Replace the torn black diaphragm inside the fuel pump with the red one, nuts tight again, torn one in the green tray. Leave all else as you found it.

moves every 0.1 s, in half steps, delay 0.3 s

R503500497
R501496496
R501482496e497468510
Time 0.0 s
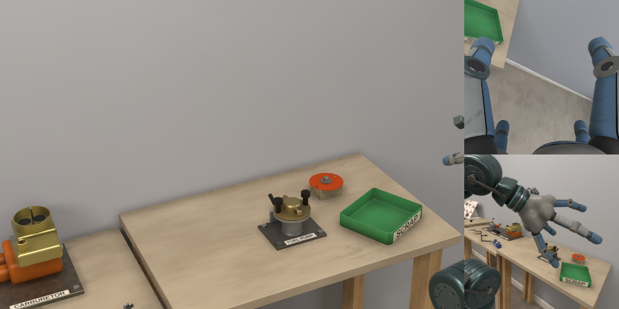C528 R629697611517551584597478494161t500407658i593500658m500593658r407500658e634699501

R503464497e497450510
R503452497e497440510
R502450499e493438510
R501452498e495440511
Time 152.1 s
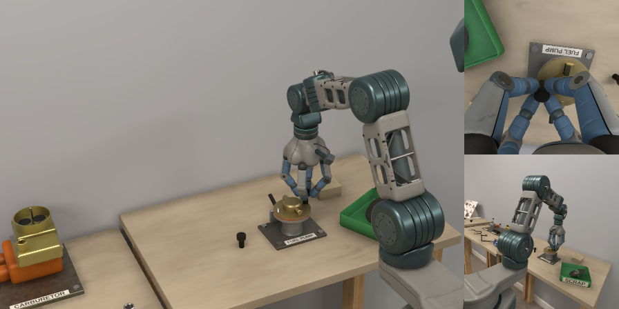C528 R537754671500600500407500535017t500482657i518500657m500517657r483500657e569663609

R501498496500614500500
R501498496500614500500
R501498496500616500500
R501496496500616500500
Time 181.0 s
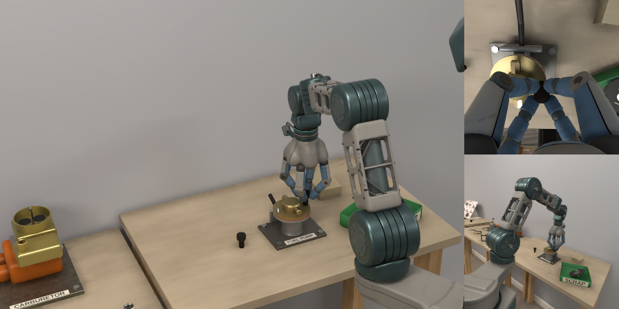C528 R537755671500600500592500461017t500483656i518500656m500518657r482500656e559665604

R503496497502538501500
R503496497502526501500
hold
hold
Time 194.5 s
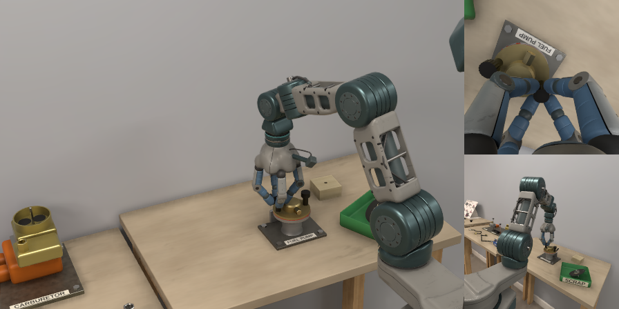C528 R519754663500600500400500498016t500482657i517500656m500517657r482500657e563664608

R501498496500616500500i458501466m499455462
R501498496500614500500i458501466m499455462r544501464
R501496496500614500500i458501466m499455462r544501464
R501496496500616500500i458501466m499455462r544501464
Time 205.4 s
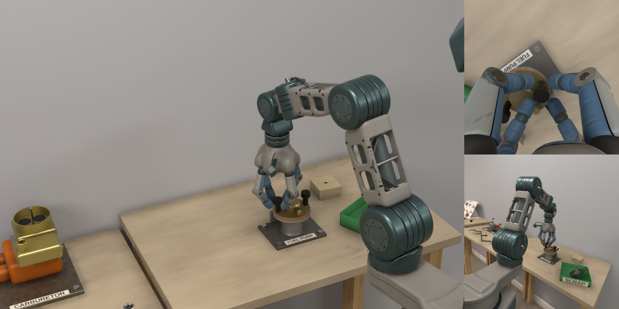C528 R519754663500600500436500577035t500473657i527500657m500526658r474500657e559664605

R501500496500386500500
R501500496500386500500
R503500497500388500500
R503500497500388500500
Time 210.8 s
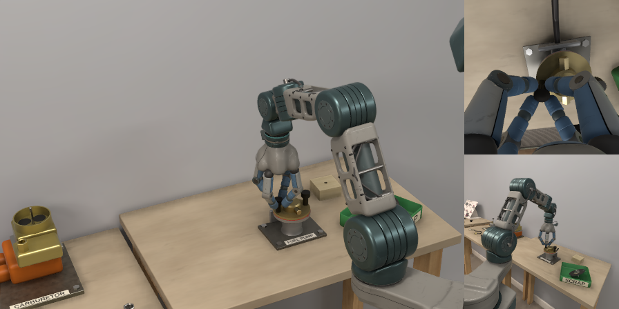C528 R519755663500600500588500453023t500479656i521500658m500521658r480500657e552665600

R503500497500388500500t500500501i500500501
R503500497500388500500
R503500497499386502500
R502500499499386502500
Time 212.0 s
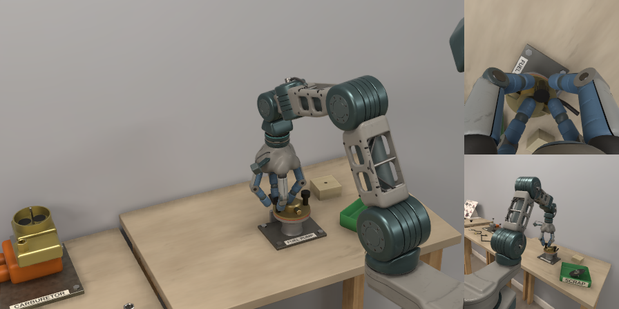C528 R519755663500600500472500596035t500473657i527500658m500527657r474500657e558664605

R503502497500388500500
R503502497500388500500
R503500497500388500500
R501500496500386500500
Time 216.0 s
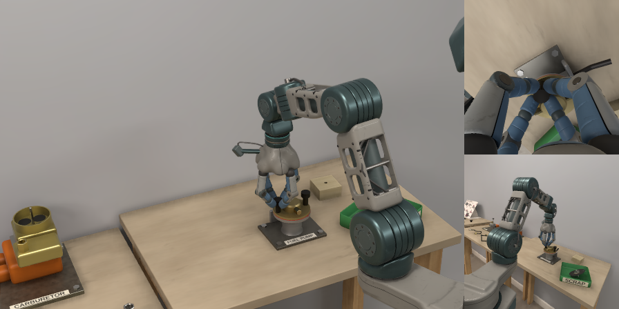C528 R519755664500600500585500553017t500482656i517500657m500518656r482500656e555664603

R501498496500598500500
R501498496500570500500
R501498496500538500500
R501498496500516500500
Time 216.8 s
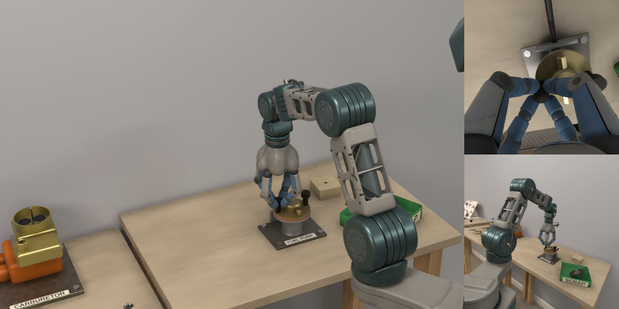C528 R519755664500600500581500442017t500483656i517500657m500518656r482500656e552665601

R501500496500496500500t500506498i490500496m500491496r509500496
R501500496500488500500t500499500i501500500m500501500r499500500
R501500496500474500500t500497500i503500500m500503500r497500500
R501500496500456500500t500495499i505500499m500505499r495500499
R501500496500428500500t500493500i508500499m500506500r494500500
R503500497499402502500t500495500i507500499
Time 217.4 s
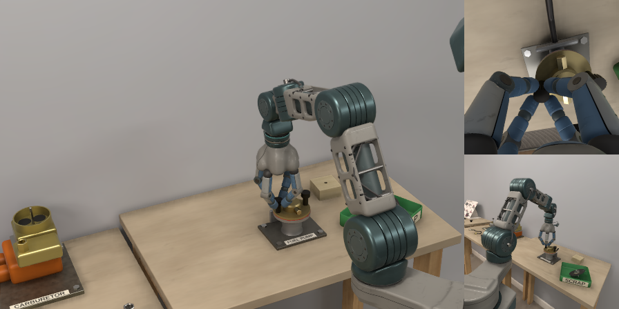C528 R519755664500600500583500445020t500481657i518500658m500519657r480500657e552665601

R503502497499390502500i504500500
R503500497500388500500
R503500497500386500500
R503500497500386500500
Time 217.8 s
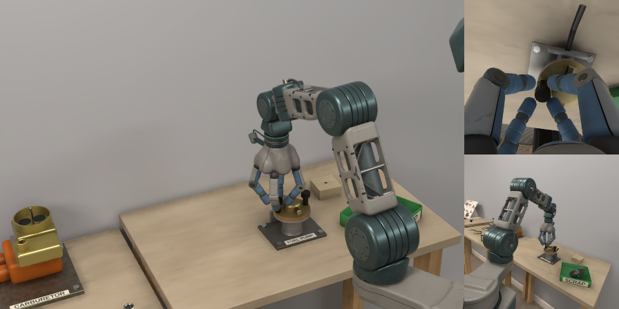C528 R518755663500600500600500491032t500474657i526500657m500525657r475500657e553665601

R502502499500388500500
R501502498500388500500
R501500496500386500500
R503500497500386500500
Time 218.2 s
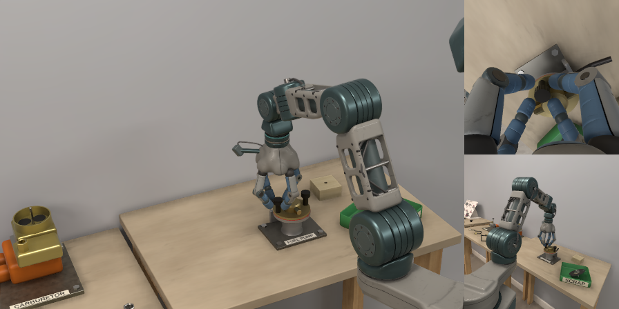C528 R519755663500600500575500567034t500474657i527500657m500526657r474500657e555664603

R503500497500386500500
R501500498500388500500
R501500498500388500500
R503500497500386500500
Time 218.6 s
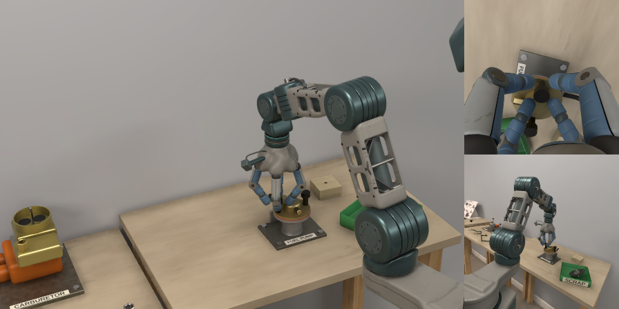C528 R519755663500600500502500600034t500474657i527500657m500526657r474500657e558664604

R503502497500386500500
R503500497500388500500
R501500498500388500500
R501500498500386500500
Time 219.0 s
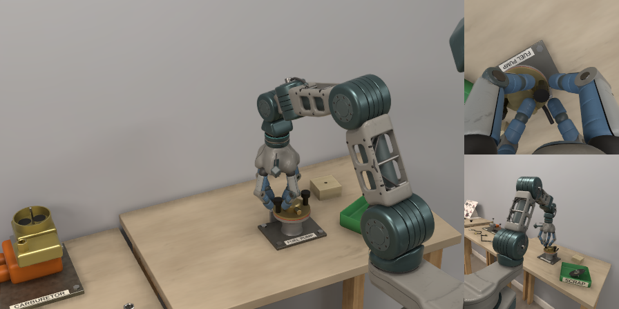C528 R519755663500600500428500570034t500474657i527500657m500526657r474500657e560664606

R501502496500386500500
R503502497500388500500
R503500497500388500500
R503500497500386500500
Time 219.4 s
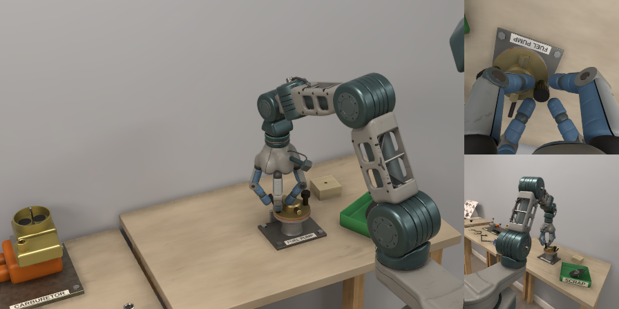C528 R519755664500600500400500495034t500474657i527500657m500526657r474500657e563664608

R501500496500386500500
R501500496500390500500t500504500i496500500m500496500r504500500
R501500496500406500500
R502500499500426500500i496500500r504500500
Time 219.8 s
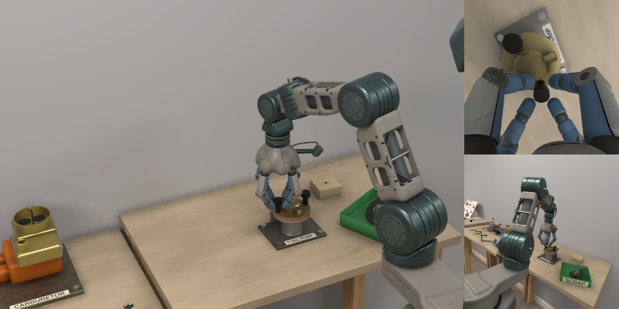C528 R519755663500600500435500424034t500474657i527500657m500526657r474500657e565664609

R502502499500450500500t500504500i496500500m500496500r504500500
R501502496500472500500i496500500m500496500r504500500
R501502496502496501500t500504500i496500500m500496500r504500500
R501500496502516501500t500499500i496500500m500496500r505500500
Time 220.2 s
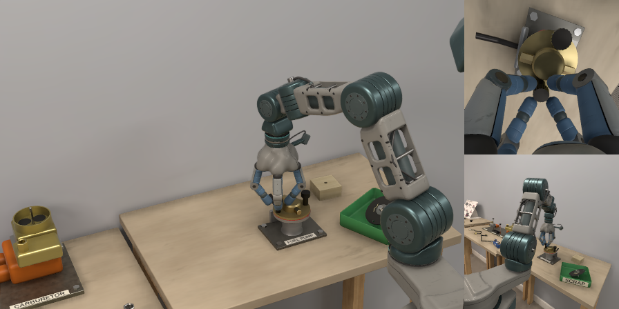C528 R519755663500600500498500400027t500477657i524500657m500523657r477500657e567665611

R501500496500542500500i495500500m500501500r499500500
R503502497500566500500t500511494i483500491m500483491r517500491
R501502498500590500500t500524487i467500478m500467478r534500477
R501500498500606500500t500531480i457500464m500456465r545500464
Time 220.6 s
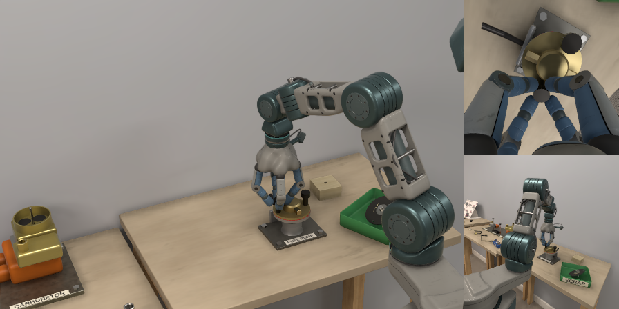C528 R519755663500600500505500400022t500480657i520500658m500520658r480500658e567665611

R501500498500612500500t500529481m500458466
R501498498502614501500
R501498498502614501500r543500465
R501498498500614500500
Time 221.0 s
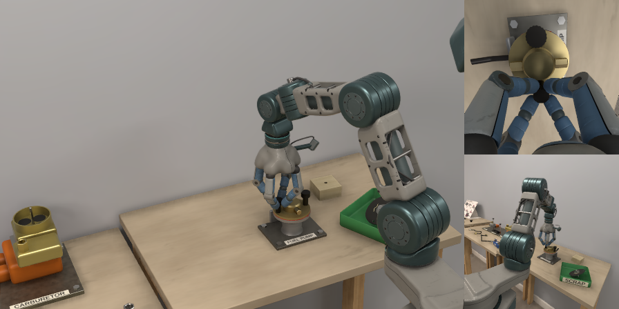C528 R519755663500600500448500415017t500482656i517500657m500518656r482500657e565665610

R502498499500614500500
R502498499500614500500
R502498499500614500500
R503498497500614500500
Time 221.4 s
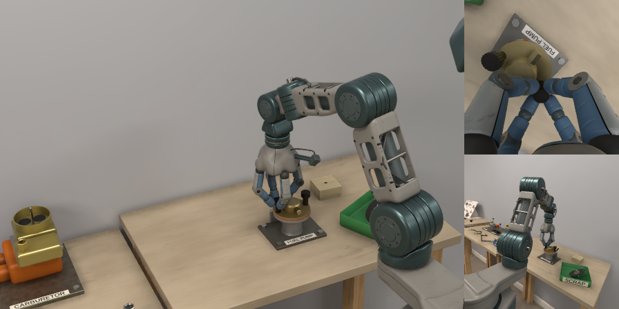C528 R519755663500600500402500480016t500482656i517500657m500517656r482500657e563664608

R503498497500614500500
R503498497500616500500e480512511
R503498497500616500500
R503498497500614500500
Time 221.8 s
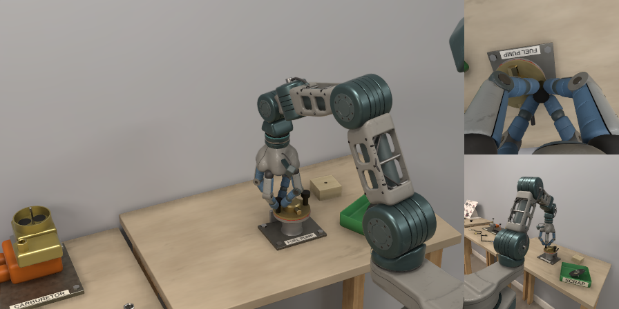C528 R519755663500600500419500558016t500482656i517500657m500517656r482500657e560664606

R503498497500614500500
R503498497500614500500
R503498497500614500500
R503498497500614500500
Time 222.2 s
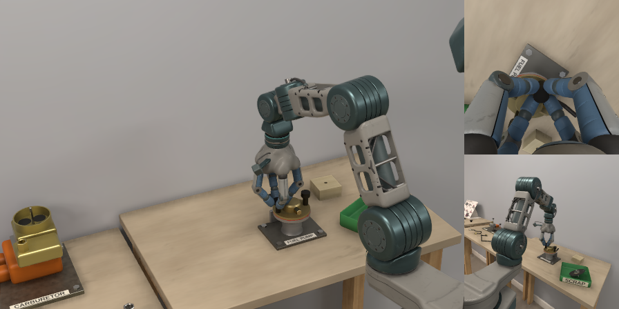C528 R519755664500600500488500599016t500482656i517500657m500517656r482500657e558664605

R503498497500616500500
R503498497500616500500
R504498495500616500500
R502498494500616500500
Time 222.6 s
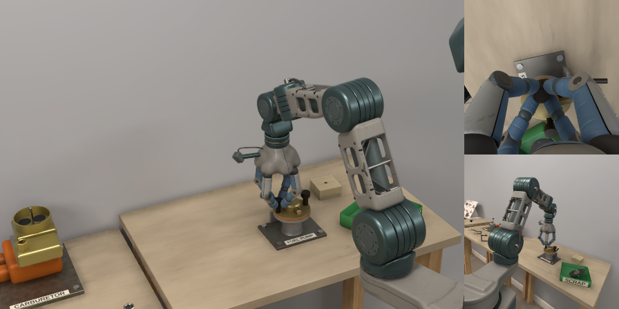C528 R519755664500600500565500576016t500482656i517500657m500517656r482500657e556664603

R502498494500616500500
R501498496502610501500
R501498496502586501500
R501498496500556500500
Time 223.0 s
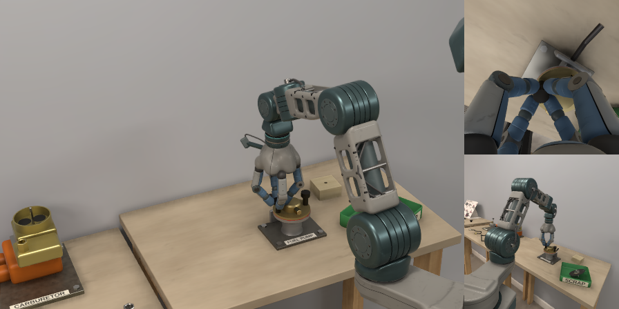C528 R519755664500600499600500504016t500482656i517500657m500517656r482500657e553665602

R501498496500530500500i459501466
hold
hold
Rt500522487i467501477m500466476r535501476
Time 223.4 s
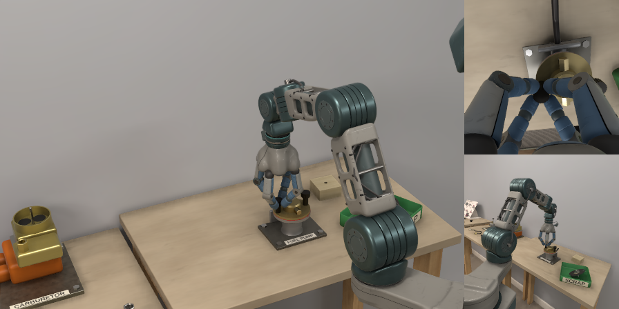C528 R519755664500600500585500447016t500482656i517500657m500517656r482500657e552665601

Rt500508497i488500494m500487494r513500494
Rt500499500i501500500m500501500r499500500
Rt500497500i503500500m500503500r497500500
Rt500495499i504500499m500505499r495500499
Rt500482500i519500499m500518499r482500499
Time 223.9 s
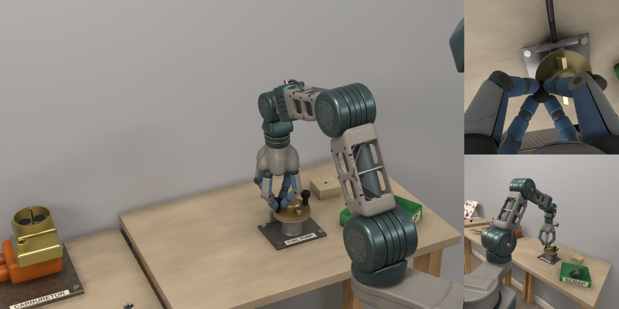C528 R519755664500600500583500444018t500481656i518500657m500518657r481500657e552665600

Rt500482501i521500500m500520500r481500500
Ri516500501m500515501r486500501
Rt500495501i507500501
Ri501500500
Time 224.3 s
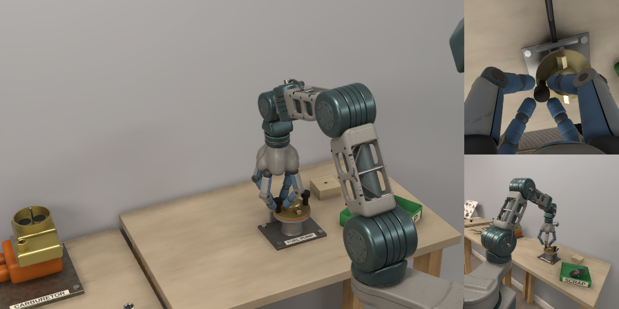C528 R519755663500600500582500442041t500470656i529500657m500529656r471500657e552665600

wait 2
R503498497
R503488497
R503476497
R505464491505496504500
R508454486510490507500
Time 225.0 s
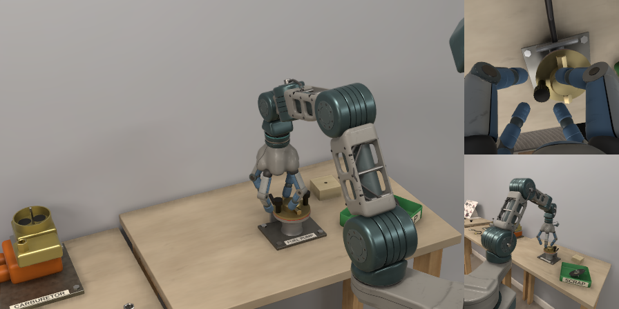C528 R519755663500600500582500442060t500461657i539500657m500539657r461500658e552665600

R515448475520480512500
R521446471529474515500
R524446465533472516500
R525446463535470516500
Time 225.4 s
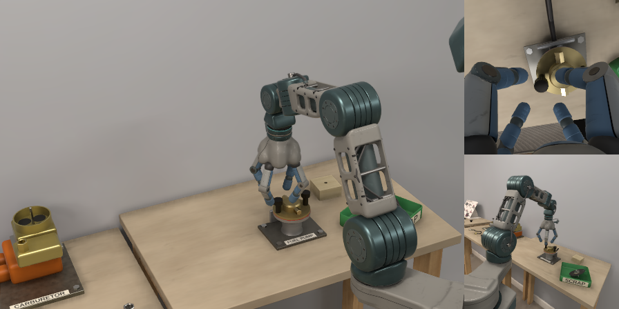C528 R519748662497600504583504445060t500461657i539500657m500539657r461500658e554663595

R524448465537470515500
R524450465538470513500
R524450465537472510500
R523454469535476508500
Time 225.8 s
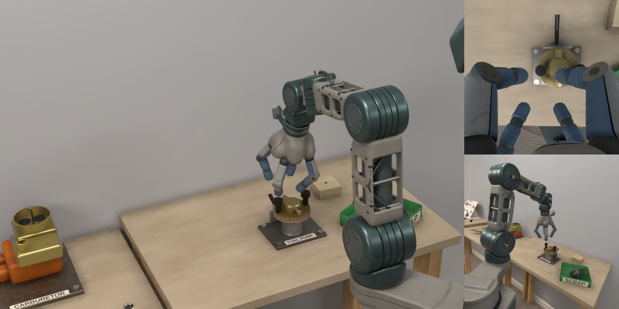C528 R523736657483596524591524466060t500461657i539500657m500540657r461500658e564657574

R519466476527482506500
R513478483518488503500
R509490492508496502500
hold
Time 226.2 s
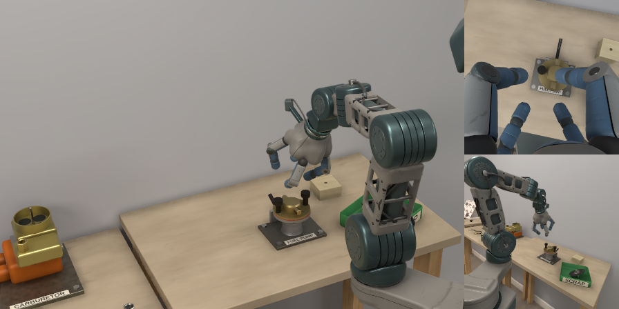C528 R527726651469584544593537494060t500461657i539500657m500540657r461500658e571659552

R501500496500500500500
hold
hold
hold
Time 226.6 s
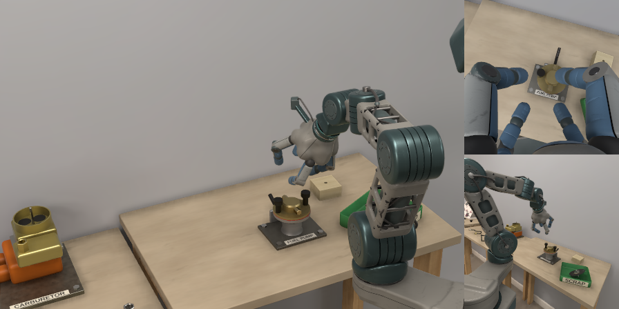C528 R529723649465580550592539501060t500461657i539500657m500540657r461500658e573662546

hold
hold
hold
hold
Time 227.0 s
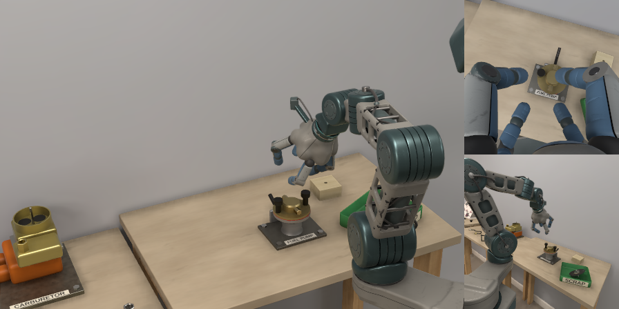C528 R529723649466580550592539502060t500461657i539500657m500540657r461500658e573662546

hold
hold
hold
hold
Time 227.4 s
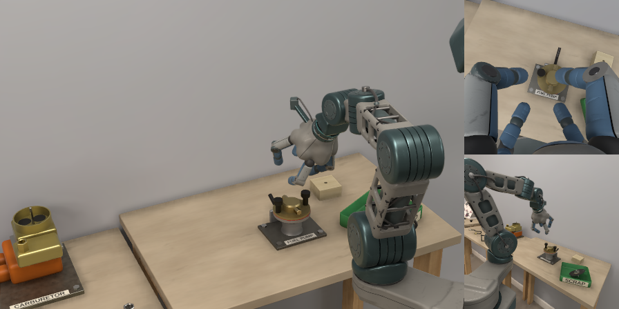C528 R529723649466580550592539502060t500461657i539500657m500540657r461500658e573662546

done
